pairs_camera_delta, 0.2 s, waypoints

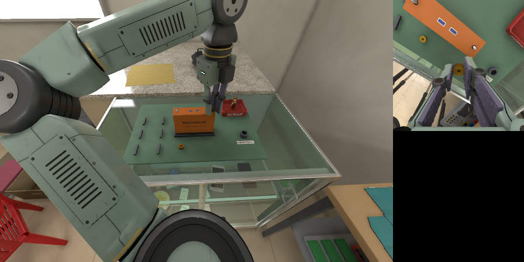R 48 -72 443, 0 69 73, 78 -46 43, 18. Base. Head -3 47. Camera 433, 0 -69 -73

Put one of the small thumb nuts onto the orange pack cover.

position x=+1 y=-15 z=+14 rotation rx=+0.0 ry=-18.6 rz=-19.6 grip=-2 | head pan=+0.0 tilt=-0.1
